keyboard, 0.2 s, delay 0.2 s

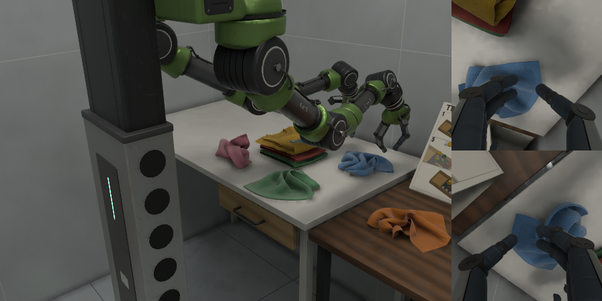R 526 604 1420, -7 100 6, -99 -6 -11, 26, tips 0 -22 146, 12 22 147, -12 21 146. L 435 605 1579, 3 100 -9, 57 6 82, 26, tips 0 22 145, 12 -21 146, -12 -21 146. Base. Camera 1479, -2 38 92, 100 5 0

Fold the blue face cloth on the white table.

R> f1 x1 L> d1 f1
